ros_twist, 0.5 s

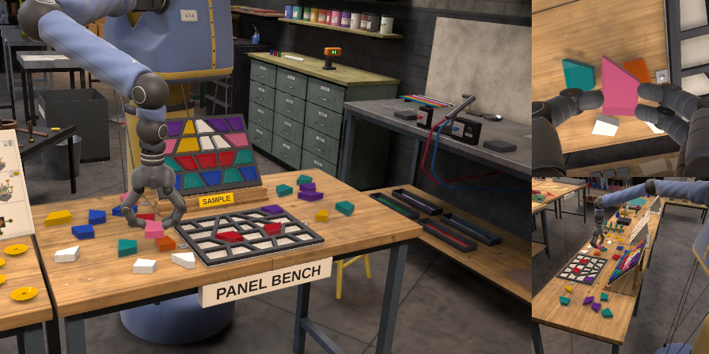R 785 -604 73, 1 0 -100, 51 86 1, 39, tips 0 -32 160, 15 29 161, -15 30 160. Base. Camera 1917 -1290 693, -68 65 -34, 68 74 6

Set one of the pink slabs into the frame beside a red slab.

twist: {linear: {x: 0.021, y: 0.176, z: -0.006}, angular: {x: 0.00, y: -0.01, z: -1.51}}
gripper: {position: 0.024}
thumb: {thumb_x: 0.000, thumb_y: 0.000, thumb_z: 0.000}
index: {index_x: 0.000, index_y: 0.000, index_z: 0.000}
middle: {middle_x: 0.000, middle_y: 0.000, middle_z: 0.000}
cmd_vel: {linear: {x: 0.000, y: 0.000}, angular: {z: 0.000}}
